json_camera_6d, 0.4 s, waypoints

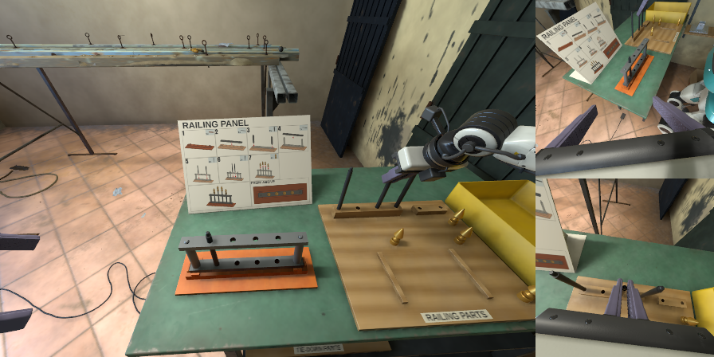R 349 -1 590, -3 29 96, 100 -3 4, 11. L -353 140 296, 56 29 78, 61 49 -62, 128. Base. Camera 525, 0 -78 -63
{"right": {"position": [0.349, -0.001, 0.590], "rotation": [-0.039, -0.958, 0.285, 0.999, -0.029, 0.041], "gripper": 0.011}, "left": {"position": [-0.353, 0.140, 0.296], "rotation": [0.562, -0.821, -0.100, 0.612, 0.494, -0.618], "gripper": 0.128}, "base": [0.000, 0.000, 0.000]}

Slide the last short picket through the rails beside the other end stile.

{"right": {"position": [0.347, -0.029, 0.567], "rotation": [-0.039, -0.958, 0.283, 0.999, -0.029, 0.041], "gripper": 0.000}, "left": {"position": [-0.353, 0.140, 0.297], "rotation": [0.562, -0.821, -0.100, 0.612, 0.494, -0.618], "gripper": 0.128}, "base": [0.000, 0.000, 0.000]}
